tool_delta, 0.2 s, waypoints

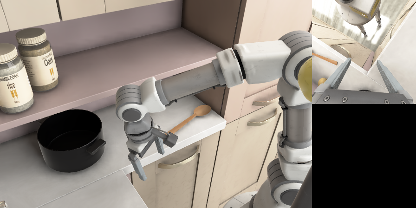R -8 586 518, 18 97 18, -54 25 -80, 80. Camera 1597, 0 60 80, 100 -1 0

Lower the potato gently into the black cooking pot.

R480469514521500468500
